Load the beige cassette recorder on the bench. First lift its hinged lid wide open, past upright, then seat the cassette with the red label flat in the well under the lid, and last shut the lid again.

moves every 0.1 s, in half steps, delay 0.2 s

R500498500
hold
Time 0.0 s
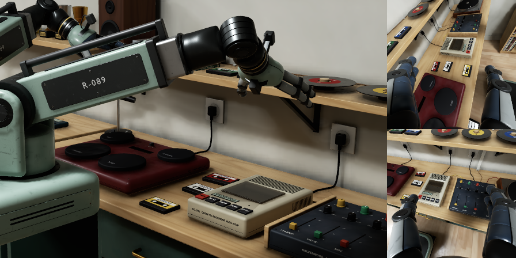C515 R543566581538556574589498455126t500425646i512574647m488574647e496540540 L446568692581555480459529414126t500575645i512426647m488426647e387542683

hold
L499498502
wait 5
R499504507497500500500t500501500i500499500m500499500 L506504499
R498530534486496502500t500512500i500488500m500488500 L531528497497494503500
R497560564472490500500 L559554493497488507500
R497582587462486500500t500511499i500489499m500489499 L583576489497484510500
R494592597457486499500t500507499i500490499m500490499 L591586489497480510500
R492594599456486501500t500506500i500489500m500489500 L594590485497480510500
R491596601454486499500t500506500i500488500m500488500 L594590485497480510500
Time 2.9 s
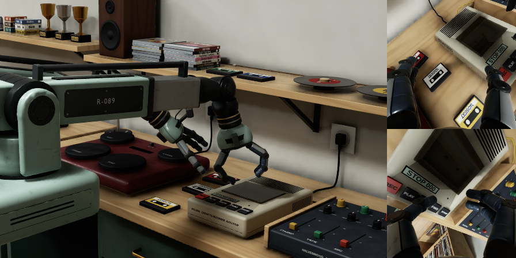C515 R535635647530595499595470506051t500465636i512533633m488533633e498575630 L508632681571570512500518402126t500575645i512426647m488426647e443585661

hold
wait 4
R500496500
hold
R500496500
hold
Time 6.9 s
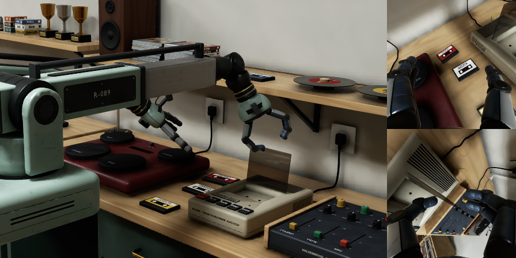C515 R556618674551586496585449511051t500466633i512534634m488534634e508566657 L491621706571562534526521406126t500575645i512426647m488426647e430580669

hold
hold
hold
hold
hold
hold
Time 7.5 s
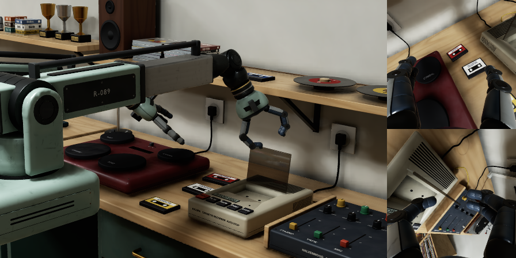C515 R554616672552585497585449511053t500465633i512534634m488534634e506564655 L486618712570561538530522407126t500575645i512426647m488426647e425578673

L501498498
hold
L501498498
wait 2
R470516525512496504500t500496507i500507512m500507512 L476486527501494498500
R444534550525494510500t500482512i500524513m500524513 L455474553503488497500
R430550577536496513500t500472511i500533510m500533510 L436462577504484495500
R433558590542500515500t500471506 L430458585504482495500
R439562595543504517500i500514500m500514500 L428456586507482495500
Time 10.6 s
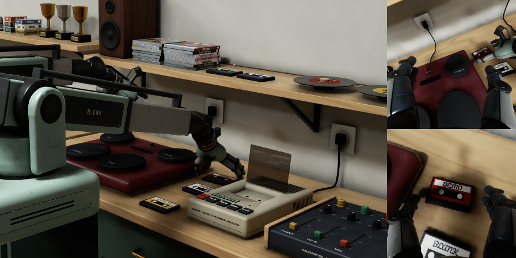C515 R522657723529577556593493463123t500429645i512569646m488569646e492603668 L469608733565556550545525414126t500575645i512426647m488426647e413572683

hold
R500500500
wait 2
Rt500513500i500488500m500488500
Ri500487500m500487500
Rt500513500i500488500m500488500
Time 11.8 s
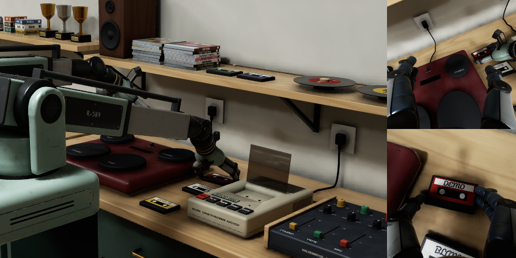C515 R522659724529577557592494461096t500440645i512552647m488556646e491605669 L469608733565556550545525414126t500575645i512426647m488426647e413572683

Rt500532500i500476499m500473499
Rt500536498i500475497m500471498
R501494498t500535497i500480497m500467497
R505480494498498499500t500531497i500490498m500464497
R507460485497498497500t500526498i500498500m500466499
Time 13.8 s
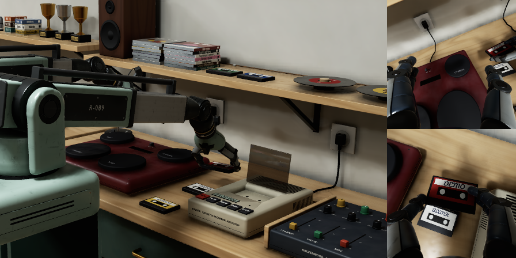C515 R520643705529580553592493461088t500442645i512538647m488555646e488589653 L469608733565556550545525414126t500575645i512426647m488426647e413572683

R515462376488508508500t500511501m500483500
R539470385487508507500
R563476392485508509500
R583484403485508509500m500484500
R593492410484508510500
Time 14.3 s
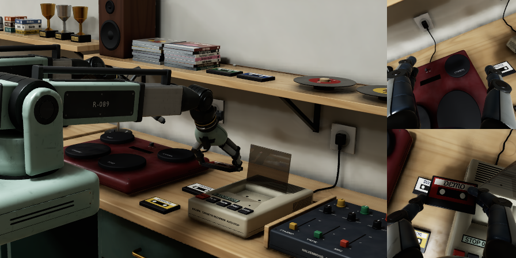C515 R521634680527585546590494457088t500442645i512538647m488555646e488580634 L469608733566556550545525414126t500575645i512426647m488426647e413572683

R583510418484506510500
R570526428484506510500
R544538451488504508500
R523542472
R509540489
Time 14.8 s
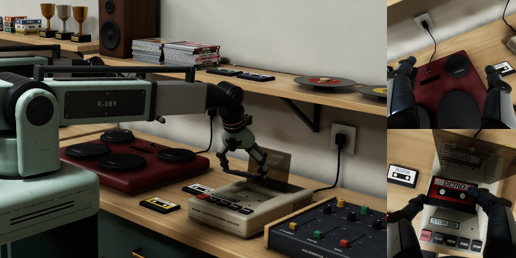C515 R537635662523591535588496453088t500442645i512538647m488555646e504577625 L469608733565556550545525414126t500575645i512426647m488426647e413572683

R503534497
R501526498
R498520499
hold
hold
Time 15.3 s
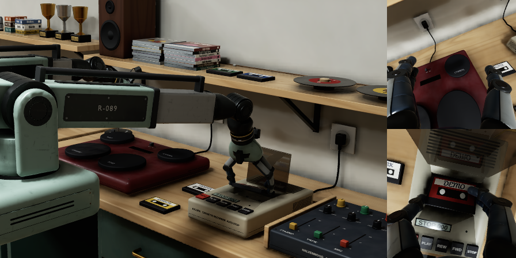C515 R541643659521592532588496453088t500442645i512538647m488555646e508583624 L469608733565556550545525414126t500575645i512426647m488426647e413572683

hold
hold
Rt500505501m500492501
Rt500501500m500500501
Rt500498500i500502500m500502500
Rt500496500i500505501m500504500
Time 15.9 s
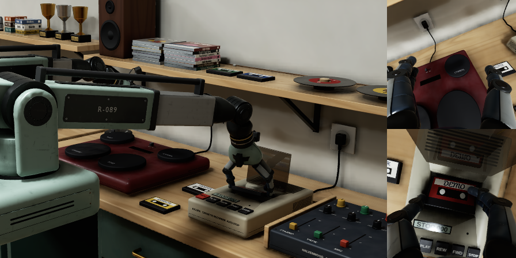C515 R540644659522592532588496453088t500442645i512538647m488555646e508584624 L469608733565556550545525414126t500575645i512426647m488426647e413572683

Rt500491500i500518501m500509500
Rt500492500i500521501m500511500
Rt500496500i500518499m500505500
R500498500t500501500i500511498m500499500
hold
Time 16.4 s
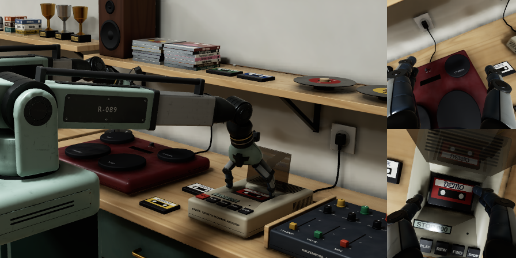C515 R540644659522592532588496453108t500434645i512552648m488565647e508584624 L469608733565556550545525414126t500575645i512426647m488426647e413572683

hold
Ri500501500
hold
R500498500
hold
R499480502500502497500
R497450507501504496500
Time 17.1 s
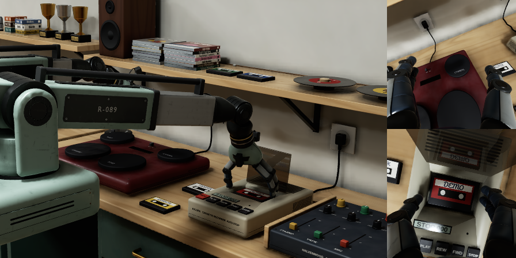C515 R540644659522592532588496453112t500435645i512563647m488564647e508584624 L469608733565556550545525414126t500575645i512426647m488426647e413572683

R493416518502508491500
R491392534503510490500
R494384552502510488500
R499384568502510488500
R508398586503508490500
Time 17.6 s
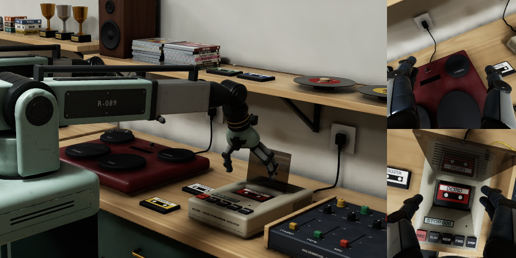C515 R540631662527591532586493449112t500435645i512563647m488564647e505576626 L469608733565556550545525414126t500575645i512426647m488426647e413572683

R518416602505508491500
R524450614508508493500
R528488622510508498500
R519528610512510502500
R501560591512512504500
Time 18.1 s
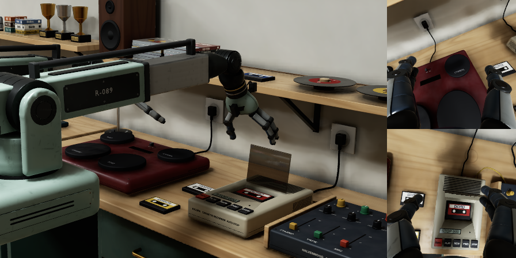C515 R543614681535588533582489443112t500435645i512563647m488564647e504561641 L469608733565556550545525414126t500575645i512426647m488426647e413572683

R489566558511512506500
R488546531
R493522512
hold
hold
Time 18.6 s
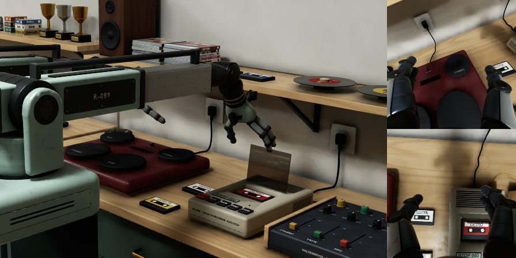C515 R543624696535587536578495437112t500435645i512563647m488564647e505569655 L469608733565556550545525414126t500575645i512426647m488426647e413572683

hold
R468488467500500503500
R437482434502500507500
R416486410502500510500
R413500404503500512500
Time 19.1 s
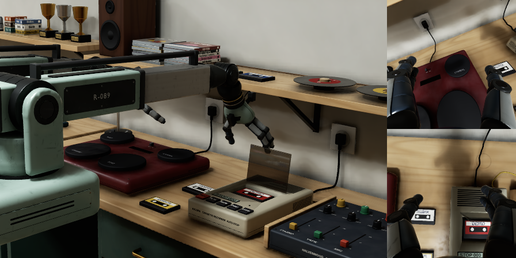C515 R540624694534587536578496437112t500435645i512563647m488564647e504570654 L469608733565556550545525414126t500575645i512426647m488426647e413572683

R419524409503500515500
R427548418503500518500
R439566433503498518500
R453574447502498517500
R469570465501500511500
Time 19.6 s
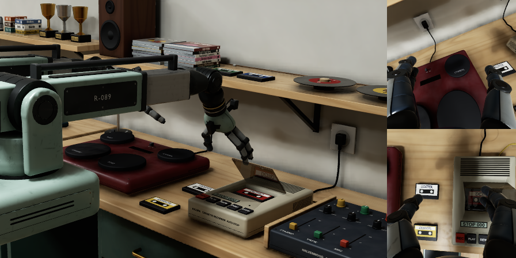C515 R524627676526589538578505437112t500435645i512563647m488564647e492571636 L469608733565556550545525414126t500575645i512426647m488426647e413572683

R482562478
R489552488
R495542493
R497528497
hold
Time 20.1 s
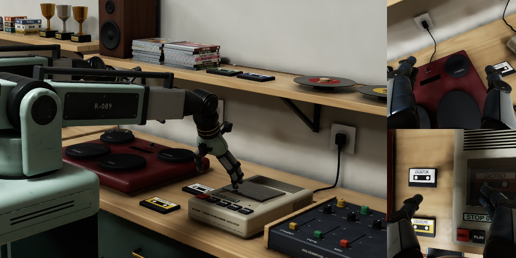C515 R519640670520590539577510437112t500435645i512563647m488564646e489581628 L469608733565556550545525414126t500575645i512426647m488426647e413572683

hold
Rm500499501
hold
hold
R501488498t500490500i500511500m500506502
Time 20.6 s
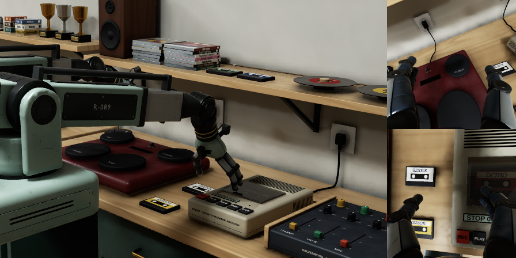C515 R518641670522590538578507438112t500435645i512563647m488564646e488583629 L468608733566556550545525414126t500575645i512426647m488426647e413572683

R498464496m500508502
R490438484t500493501m500510501
R476418473t500498500m500506499
R464412461m500502499
R461410456
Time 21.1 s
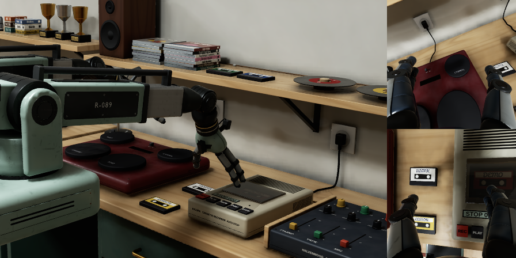C515 R517636669520590539577509437126t500425645i512574646m488574647e488579628 L469608733565556550545525414126t500575645i512426647m488426647e413572683

R461410453
R461416456
R472440467
R484466482
hold
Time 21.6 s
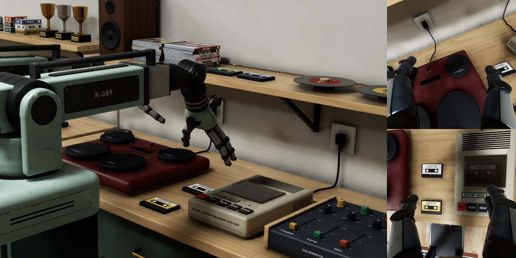C515 R510618660520590539577510437126t500425645i512574646m488574646e481565619 L469608733565556550545525414126t500575645i512426647m488426647e413572683

hold
hold
hold
hold
hold
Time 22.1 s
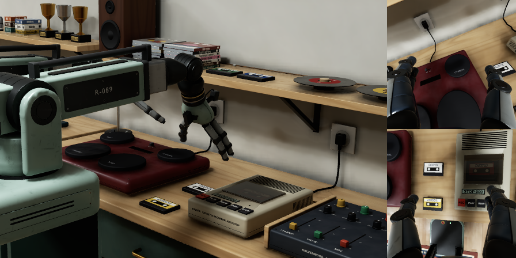C515 R508616658520590539577510437126t500425645i512574646m488574646e479562617 L469608733565556550545525414126t500575645i512426647m488426647e413572683

hold
hold
hold
hold
hold
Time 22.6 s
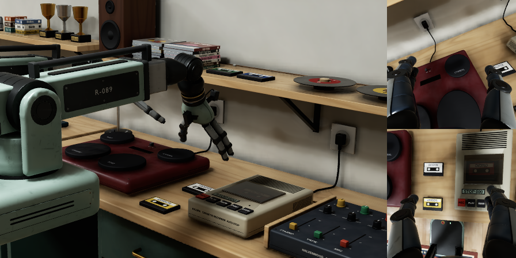C515 R508616658520590539577510437126t500425645i512574646m488574646e479562617 L469608733565556550545525414126t500575645i512426647m488426647e413572683

done
